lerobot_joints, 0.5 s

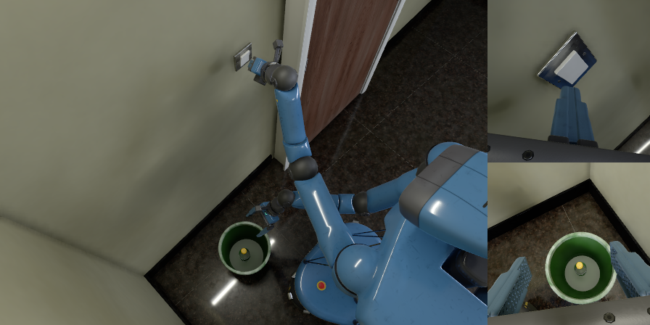R joints -39 17 79 25 -60 142, 486 222 677, 21 64 -73, 95 -32 0, 94. L joints -26 83 65 -10 -93 137, 767 -72 1290, 80 -19 -57, -57 -53 -62, 0. Torso joints 516. Camera 173 505 2320, 32 -26 -91, -71 -70 -5
{"right_j1.pos": -39.4, "right_j2.pos": 17.4, "right_j3.pos": 78.5, "right_j4.pos": 24.6, "right_j5.pos": -60.2, "right_j6.pos": 142.3, "right_grip.pos": 100, "left_j1.pos": -25.7, "left_j2.pos": 82.6, "left_j3.pos": 65.1, "left_j4.pos": -10.1, "left_j5.pos": -93.2, "left_j6.pos": 137.2, "left_grip.pos": 0, "t1.pos": 516.2}

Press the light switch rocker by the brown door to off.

{"right_j1.pos": -39.5, "right_j2.pos": 17.4, "right_j3.pos": 78.5, "right_j4.pos": 24.6, "right_j5.pos": -60.2, "right_j6.pos": 142.4, "right_grip.pos": 100, "left_j1.pos": -25.8, "left_j2.pos": 82.8, "left_j3.pos": 56.9, "left_j4.pos": -10.2, "left_j5.pos": -85.4, "left_j6.pos": 138.6, "left_grip.pos": 0, "t1.pos": 516.2}
